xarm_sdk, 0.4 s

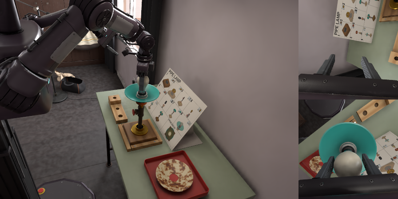R 528 28 335, 0 0 -100, 47 88 0, 67. L 499 343 391, 74 -19 -65, -67 -9 -74, 64. Base. Camera 225 -786 846, 32 76 -57, 94 -34 7
right.set_servo_cartesian([528.5, 28.3, 335.1, -179.8, 0.2, 152.1])
right.set_gripper_position(517)
left.set_servo_cartesian([499.0, 342.9, 390.8, -131.3, -11.5, -94.8])
left.set_gripper_position(496)
base.move(0.0, 0.0, 0.0)

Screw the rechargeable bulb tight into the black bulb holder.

right.set_servo_cartesian([529.6, 28.1, 334.7, -179.9, 0.2, 152.8])
right.set_gripper_position(390)
left.set_servo_cartesian([499.3, 342.8, 390.7, -131.3, -11.5, -94.8])
